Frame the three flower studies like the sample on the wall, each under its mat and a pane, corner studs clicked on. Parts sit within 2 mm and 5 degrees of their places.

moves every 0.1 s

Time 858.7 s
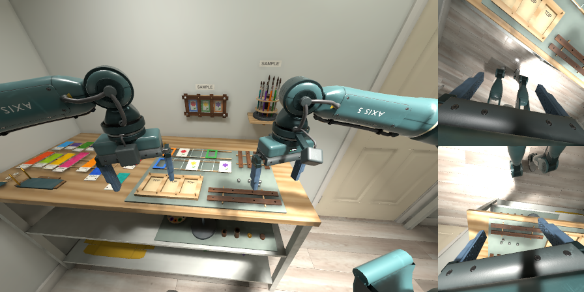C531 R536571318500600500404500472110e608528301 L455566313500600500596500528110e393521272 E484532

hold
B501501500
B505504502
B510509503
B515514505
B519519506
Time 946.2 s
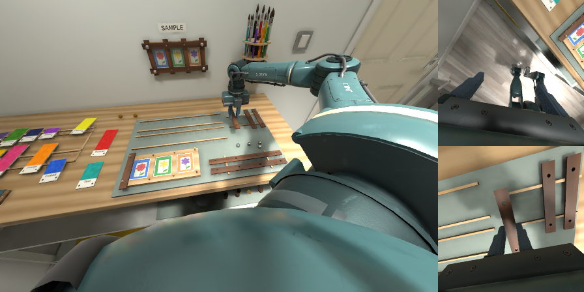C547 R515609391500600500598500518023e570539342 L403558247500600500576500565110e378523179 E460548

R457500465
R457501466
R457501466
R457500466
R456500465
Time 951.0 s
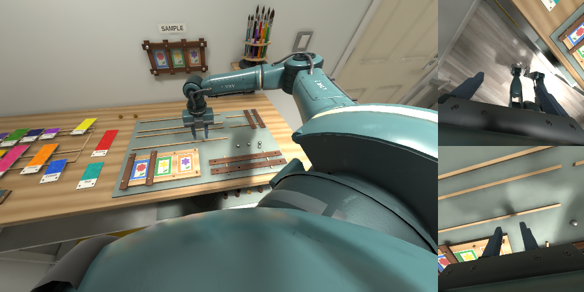C547 R483610361500600499598500518037e552539347 L403558247500600500576500565110e378523179 E460548

R544500532
R545500532
R544500532
R544500532
R544500532
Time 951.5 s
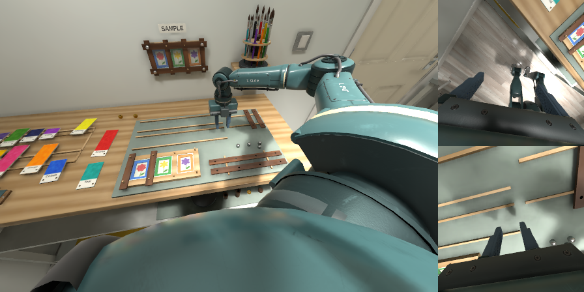C547 R506610378500600499598500518037e568539343 L403558247500600500576500565110e378523179 E460548

R544500532
R544500532
R545500533e512497495
R544500532
R543500532
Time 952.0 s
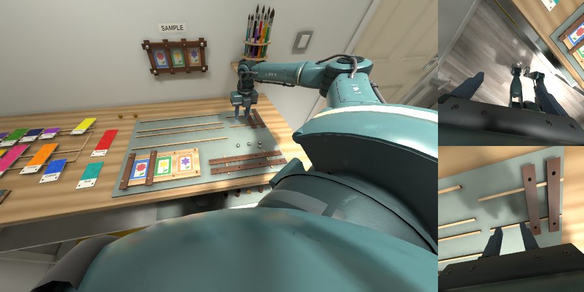C547 R529610395500600499598500518037e575539340 L403558247500600500576500565110e378523179 E460548

R540502529
R529508521
R517513513501500500500
R507510506
hold
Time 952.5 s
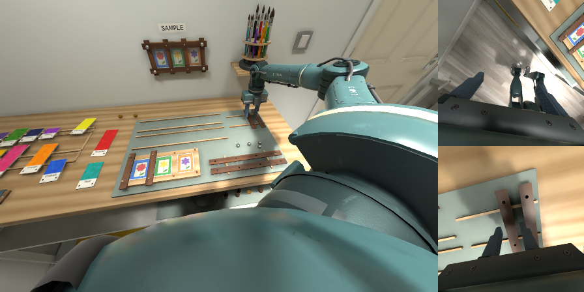C548 R540614403500600500598500518037e575540340 L403558247500600500576500565110e378523179 E460548

hold
hold
hold
R499505499
R499509499
R499510499
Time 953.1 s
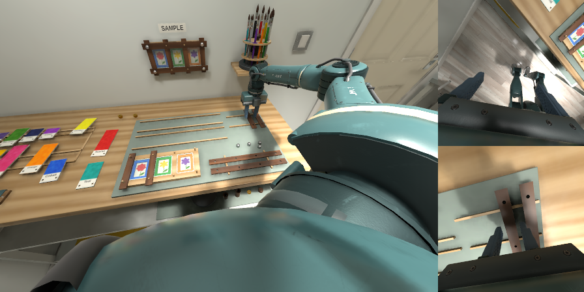C547 R540615403500600500598500518037e575541340 L403558247500600500576500565110e378523179 E460548

R500507500
R500505500
R500503500
hold
hold
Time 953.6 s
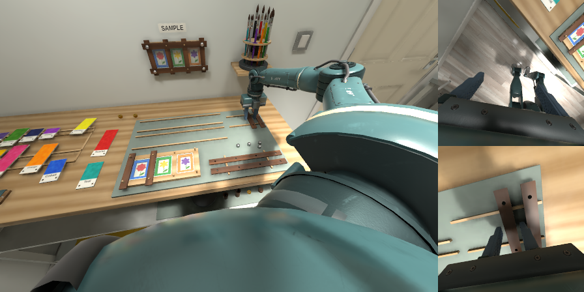C547 R540618403500600500598500518037e574542340 L403558247500600500576500565110e378523179 E460548

R500500500500500500482
hold
hold
hold
R500498499
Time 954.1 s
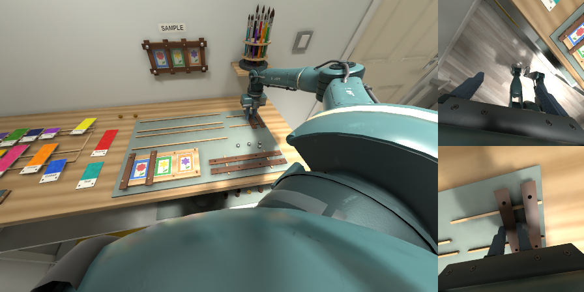C547 R540618403500600500598500518023e574542340 L403558247500600500576500565110e378523179 E460548

R498491497
R493483494500500500495
R482480485
R471482475
R462489468
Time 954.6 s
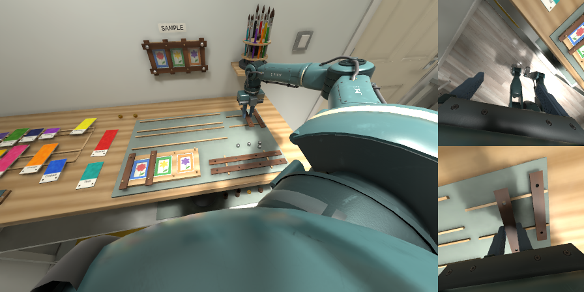C547 R533611397500600500598500518023e577539339 L403558247500600500576500565110e378523179 E460548

R458495465
R457500463e494496504
R457501462
R457500462
R457500463
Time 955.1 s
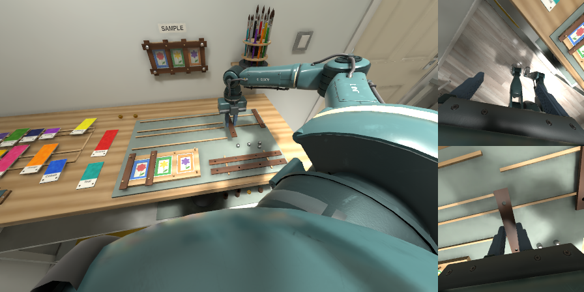C547 R511610378500600500598500518023e573539341 L403558247500600500576500565110e378523179 E460548

R456500463
R457500463
R457500463e471497511
R457500463
R457500464
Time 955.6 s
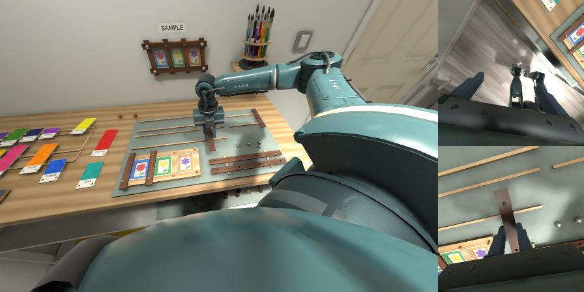C547 R488609358500600500598500518023e560538346 L403558247500600500576500565110e378523179 E460548

R457500463
R457500462
R457500462
R458500464
R461501467e458499499
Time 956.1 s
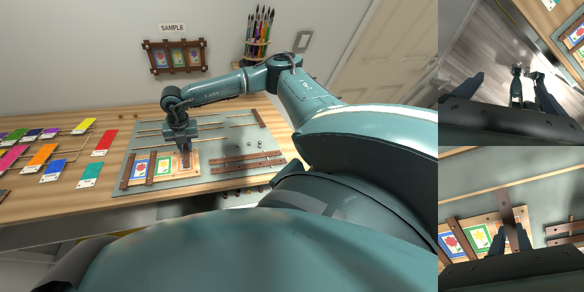C547 R466609339500600500598500518023e538539348 L403558247500600500576500565110e378523179 E460548

R470506474
R481510483
R491509492
hold
hold
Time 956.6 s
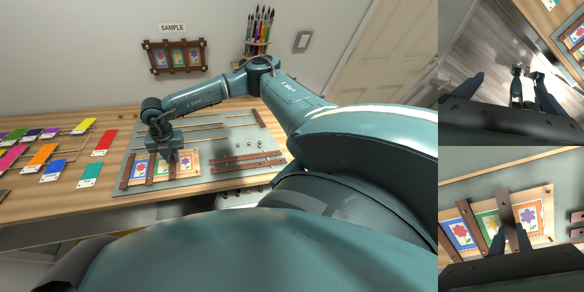C547 R457612331500600500598500518023e527540347 L403558247500600500576500565110e378523179 E460548

hold
hold
R500502500
R500504500
R500505500
R500505500
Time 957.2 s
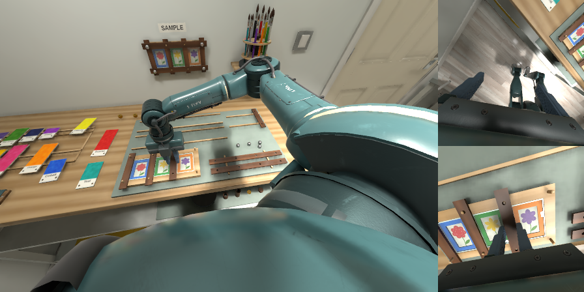C547 R457614331500600499598500518023e527541347 L403558247500600500576500565110e378523179 E460548

R500505500
R500505500
R500504500
R500503500500500500511
R500502500
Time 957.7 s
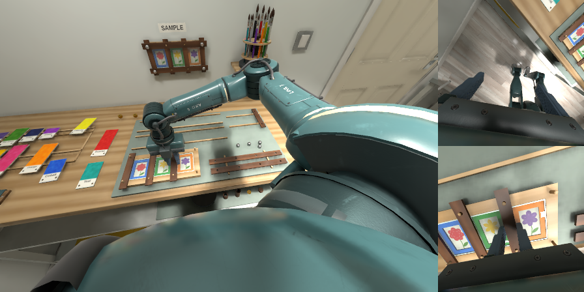C547 R457616331500600500598500518028e527542347 L403558247500600500576500565110e378523179 E460548

hold
hold
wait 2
R503492502
R508484506
R520483516500500500503
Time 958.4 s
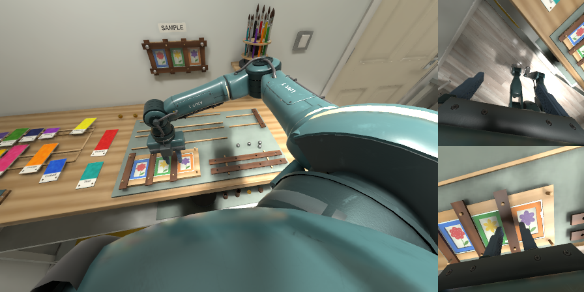C547 R458613332500600500598500518034e529541348 L403558247500600500576500565110e378523179 E460548

R532488526
R541493533
R544497534
R545500534
R544501535
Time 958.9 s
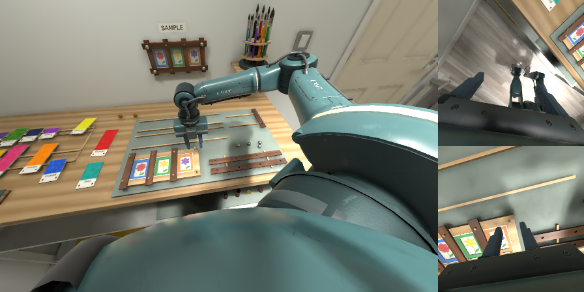C547 R478609348500600500598500518037e551539348 L403558247500600500576500565110e378523179 E460548

R544500535e538496492
R545500535
R545500535
R545501535
R543500534
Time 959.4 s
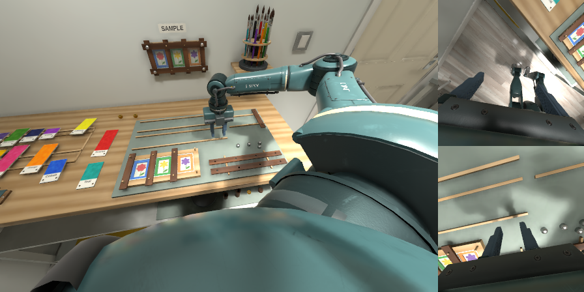C547 R501610366500600500598500518037e570539342 L403558247500600500576500565110e378523179 E460548

R544500535
R544500535
R544500534
R544500534
R544500534
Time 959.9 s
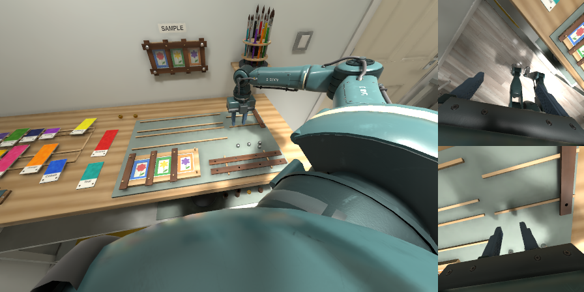C547 R524610384500600500598500518037e580539337 L403558247500600500576500565110e378523179 E460548

R545500535
R544500534
R542500533e498498502
R538502531
R528507524
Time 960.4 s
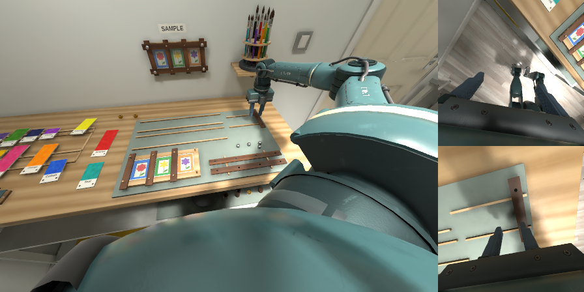C547 R547611402500600500598500518037e580539337 L403558247500600500576500565110e378523179 E460548

R517513514
R508510506
hold
hold
hold
hold
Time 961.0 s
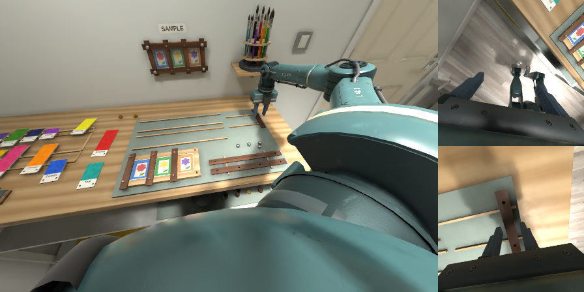C547 R551614406500600500598500518037e578541338 L403558247500600500576500565110e378523179 E460548

R499505499
R498509498
R498510498
R499508500
R500505500
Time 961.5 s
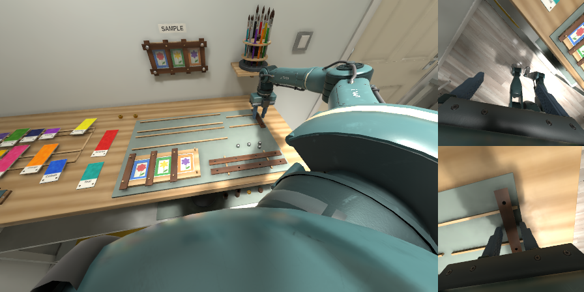C547 R551618405500600500598500518037e577542339 L403558247500600500576500565110e378523179 E460548

hold
hold
R500500500500500500482
hold
hold
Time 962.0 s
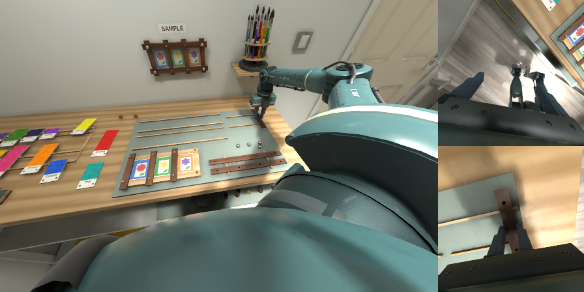C547 R551618405500600500598500518024e577542339 L403558247500600500576500565110e378523179 E460548

hold
R500499500
R498491498500500500495
R493483493
R482479483
R471482472
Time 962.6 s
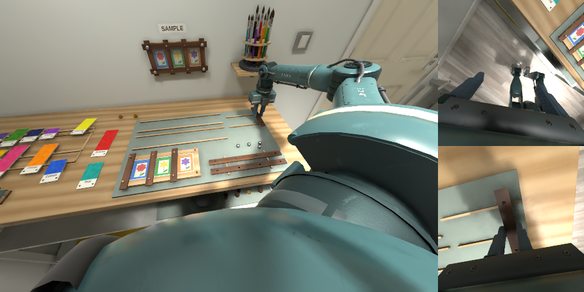C547 R547613402500600500598500518023e580540337 L403558247500600500576500565110e378523179 E460548

R463489465
R460496461
R458500460
R458501460
R457500460e493497505 Le500501500
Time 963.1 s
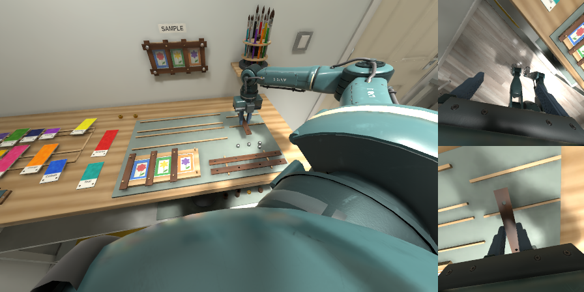C547 R527610382500600501598499518023e583539335 L403558247500600500576500565110e378523179 E460548

R457500460e490496507
R458500460
R458501459
R458500460
R458500460
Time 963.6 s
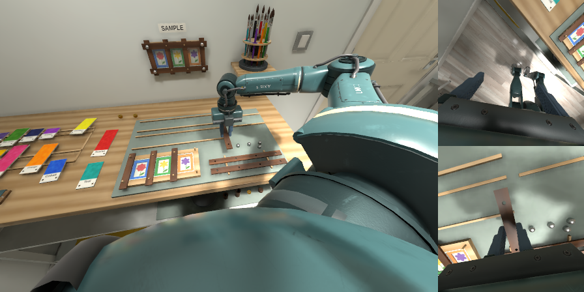C547 R505609361500600500598500518023e575538340 L403558247500600500576500565110e378523179 E460548

R457500460
R458500461e464498514
R458500460
R462500463
R470503471
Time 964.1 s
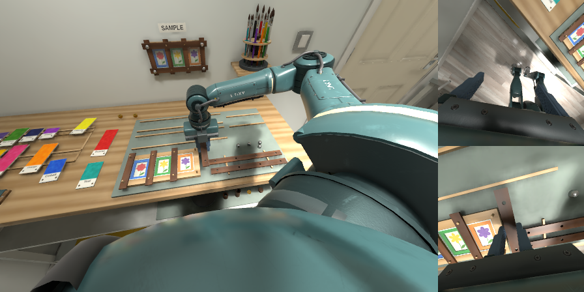C547 R483609340500600500598500518023e556538347 L403558247500600500576500565110e378523179 E460548

R479504480
R488503489
hold
hold
hold
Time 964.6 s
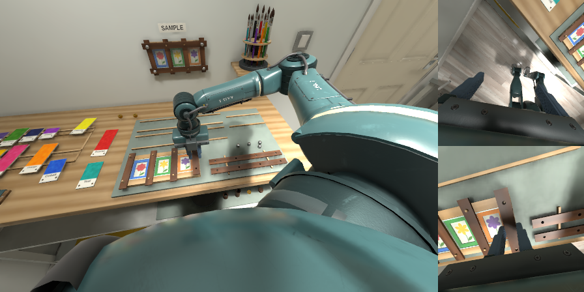C547 R477610334500600500598500518023e549539348 L403558247500600500576500565110e378523179 E460548

R501502500
R501504500
R500505500
R500505500
R500506500
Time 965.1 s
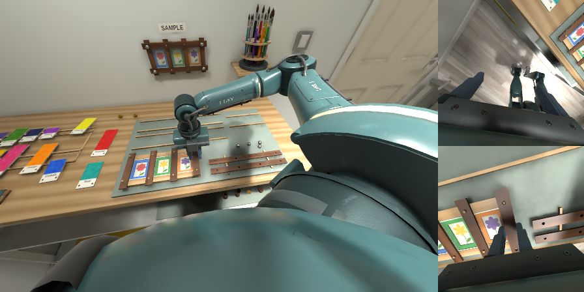C547 R477612334500600500598500518023e549540348 L403558247500600500576500565110e378523179 E460548

R500508501
R500508501
R500507500
R500505500
R500503500500500500511
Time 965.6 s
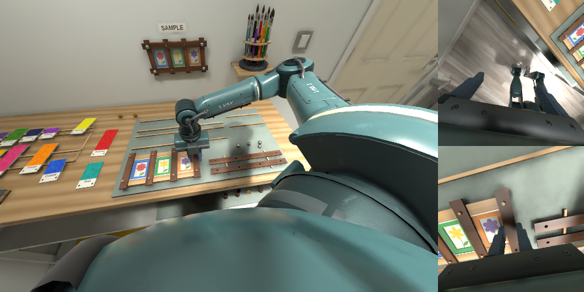C547 R477616334500600500598500518023e548542348 L403558247500600500576500565110e378523179 E460548

hold
hold
hold
hold
hold
R504493500500492500500
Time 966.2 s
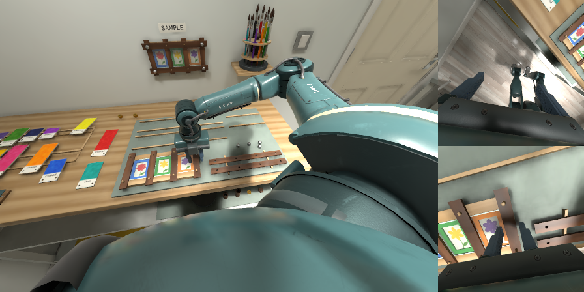C547 R478616334500600500598500519034e548542348 L403558247500600500576500565110e378523179 E460548

R508485501500484500503
R516484502500481500500
R522488502500481500500e522491496
R525493503500480500500
R524497503500480500500
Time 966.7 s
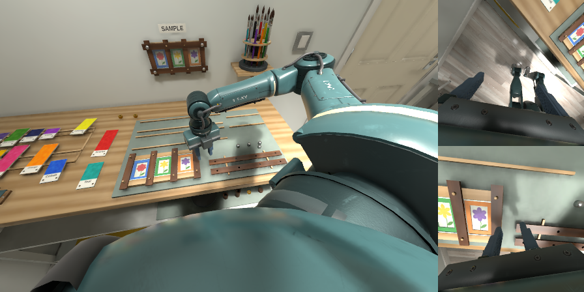C547 R487610335500600500586500551037e558539346 L403558247500600500576500565110e378523179 E460548

R523500502500480499500
R523500502500480499500
R523500503500481500500
R523500503500481500500
R523501502500481500500
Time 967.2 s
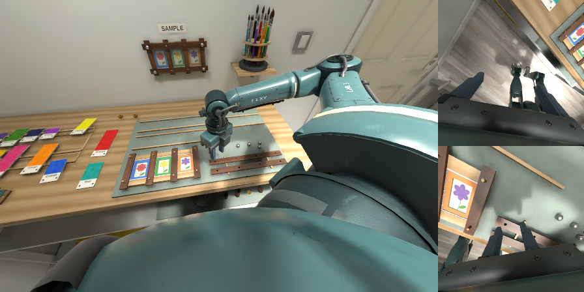C547 R499610337500600500563500578037e571539342 L403558247500600500576500565110e378523179 E460548

R522501503500480500500
R523501502499480499500
R523500502500480499500
R523500502500481500500
R523500503500481500500
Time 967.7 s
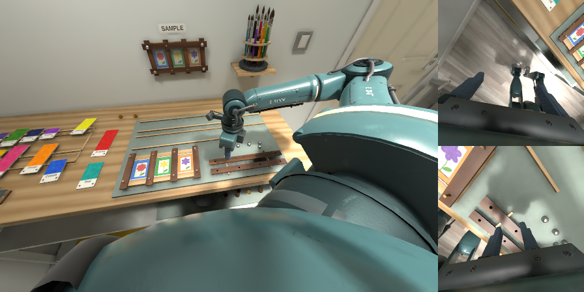C547 R511610338500600500531500595037e583539336 L403558247500600500576500565110e378523179 E460548

R523500503500481500500
R524500502500480500500
R528501503500480500500
R530503503500480499500
R524508502500480499500
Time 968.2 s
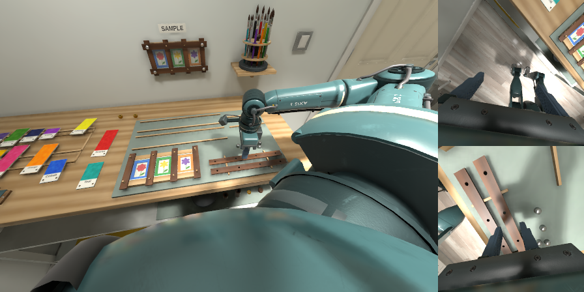C547 R525611339500600500496500600037e595539325 L403558247500600500576500565110e378523179 E460548

R515511501499482500500
R507509501499488500500
hold
hold
hold
R498501499500500500495
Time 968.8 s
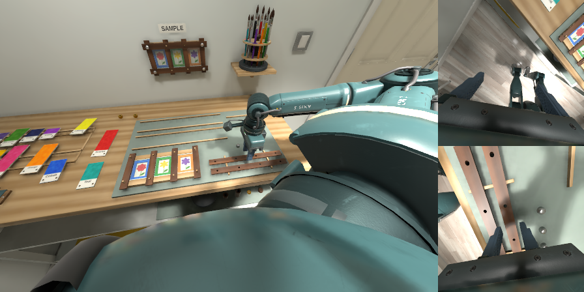C547 R528614339500600499482501598037e597539323 L403558247500600500576500565110e378523179 E460548

R497503499
R498505499
R499507499
R500507500
R500506500
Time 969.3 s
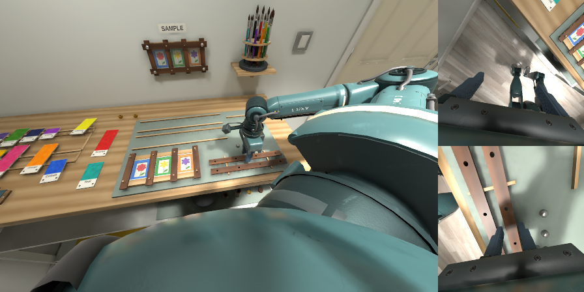C547 R527616339500600499482501598032e596539324 L403558247500600500576500565110e378523179 E460548

R500504500
R500503500
hold
hold
R500500500500500500487
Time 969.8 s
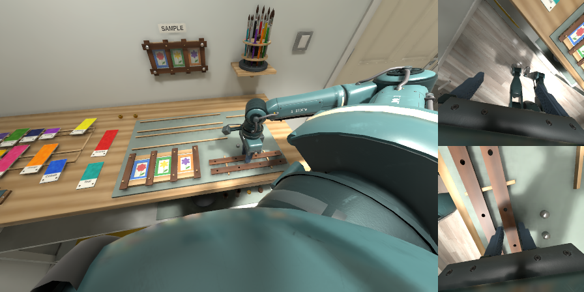C547 R527618339500600499482501598032e596539324 L403558247500600500576500565110e378523179 E460548

hold
hold
hold
R499498500
R497491500500500500495
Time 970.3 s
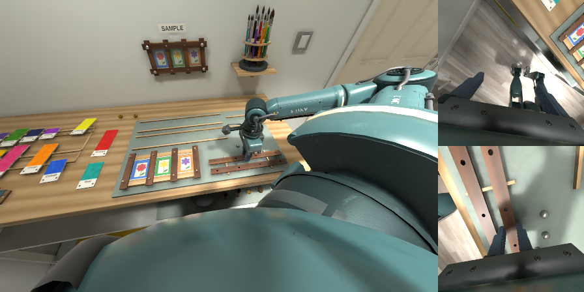C547 R526617339500600499482501598023e596539324 L403558247500600500576500565110e378523179 E460548

R492484500
R478482501
R462483501
R452489502e459496534 Le500501500
R447495502
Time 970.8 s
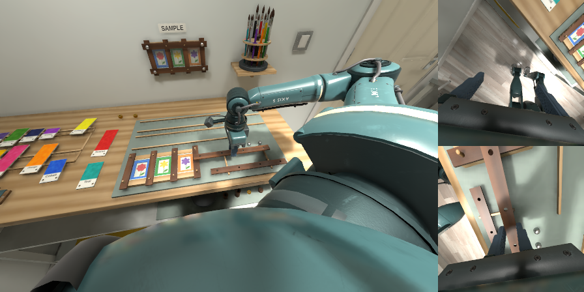C548 R510609340500600499482501598023e585538334 L403558247500600500576500565110e378523179 E460548

R446499503
R445500501
R445500501
R445500502
R446500502
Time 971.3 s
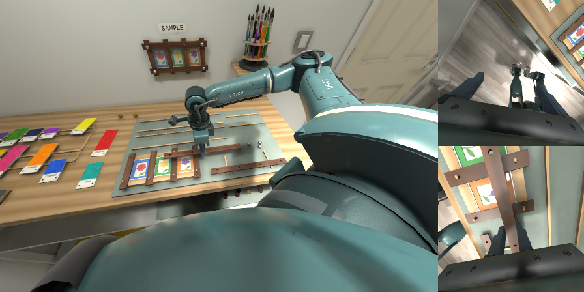C547 R481610341501600499482501598023e556538347 L403558247500600500576500565110e378523179 E460548

R446499502501501501500e447498508
R446499501
R446499502
R448499502
R452500502
